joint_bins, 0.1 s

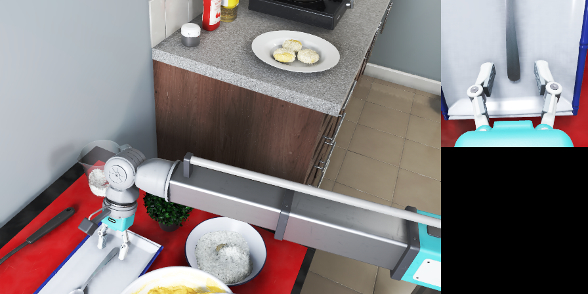R joints 81 191 192 22 -86 99, 259 -854 22, 38 -1 -93, -1 -100 1, 42. Torso joints 463. Camera 639 -466 766, -70 -29 -65, -44 90 7

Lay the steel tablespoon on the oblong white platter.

128 128 128 128 128 128 154 136
